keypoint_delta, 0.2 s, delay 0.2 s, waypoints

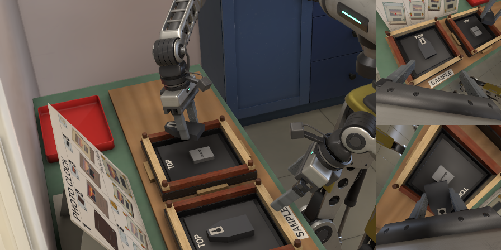R -63 856 1286, 16 99 -6, -38 0 -92, 51. L 137 813 986, -59 77 26, 40 0 91, 110. Base. Camera 955, -4 55 83, 100 8 0

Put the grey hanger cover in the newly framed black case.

R510500479481500508524500518 L500500500500500500500500500 B500500500
